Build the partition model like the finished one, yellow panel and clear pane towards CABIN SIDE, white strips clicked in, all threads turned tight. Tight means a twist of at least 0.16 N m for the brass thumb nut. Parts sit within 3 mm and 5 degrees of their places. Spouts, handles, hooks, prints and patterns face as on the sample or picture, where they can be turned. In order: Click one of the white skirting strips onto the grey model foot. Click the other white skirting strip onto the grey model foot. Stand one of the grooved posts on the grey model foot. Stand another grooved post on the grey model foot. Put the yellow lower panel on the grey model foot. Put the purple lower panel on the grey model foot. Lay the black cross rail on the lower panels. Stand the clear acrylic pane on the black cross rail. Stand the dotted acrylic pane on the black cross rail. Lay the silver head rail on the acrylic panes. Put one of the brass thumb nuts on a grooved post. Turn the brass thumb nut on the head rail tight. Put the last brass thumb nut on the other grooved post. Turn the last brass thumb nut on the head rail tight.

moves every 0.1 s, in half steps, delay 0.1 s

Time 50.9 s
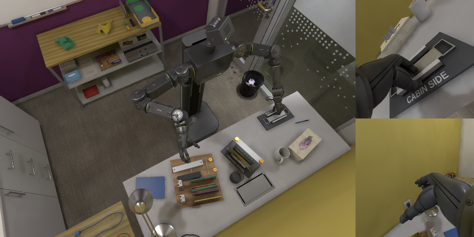C564 R514749320562553441447473420081t513490603i518589604m503590605r489590602l476588586e440755404 L692877440501600501456500590008t513473605i520453605m505452604r492464547l481465543e665785515

Li500490501m500490501r500500503l501502504
Lt499502500i500488501m500489502r500501503l500501503
Li500488501m500490502r500502506l501502504
Li501489502l500501503
L501502498i501489502m500492503l501501503
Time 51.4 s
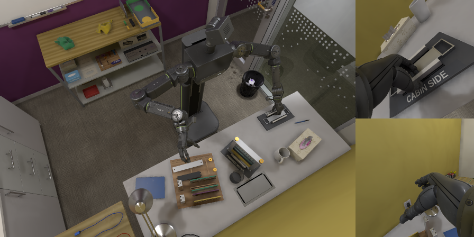C564 R514749320562553441447473420081t513490603i518589604m503590605r489590602l476588586e440755404 L692877440501600501456500590018t513477605i519448603m505446604r492465551l482466546e665785515

L501494498i501489503m501492503r500500502
L501480498i501488503l500500501
L500460500i501491502m501495502l500500501
L499428502i501501500m500502500
L497398503i500507499m500505499
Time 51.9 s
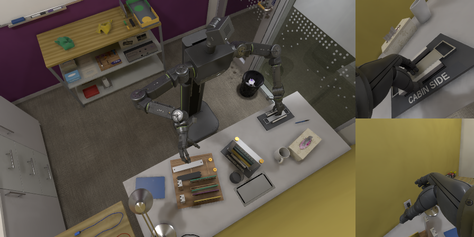C564 R515749319562553442447473420081t513490603i518589604m503590605r489590602l476588586e440756404 L692875440501600501456499590027t512477605i520437606m506438606r492466555l482467549e665783516

L497376503i500508499m500506499
L497364503
L497360500
L497358500
L497356500
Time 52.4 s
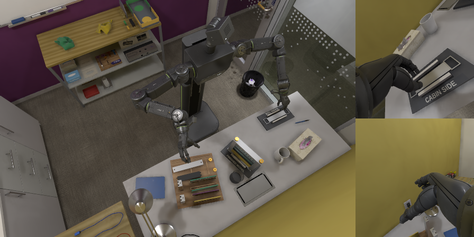C564 R514749320562553441447473420081t513490603i518589604m503590605r489590602l476588586e440755404 L692850440501600501455500590021t512477605i520444605m506444606r492466555l482467550e667768524

L499356504501504498500
L502358507501508496500
L508366512499516492500
L516384518497526485500
L519408524495536481500
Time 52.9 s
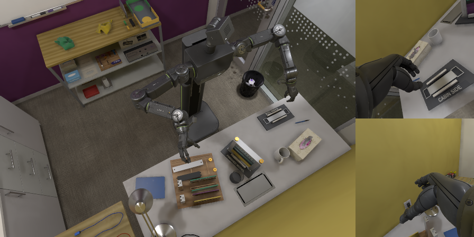C564 R514749320562553441447473420081t513490603i518589604m503590605r489590602l476588586e440755404 L693820441504600501459500591020t512477605i520444605m506444605r492466555l482467550e664755531

L524432527495540478500
L526452529496542476500
L527468527496542476500
L525478526496540476500
L524486525495538478500
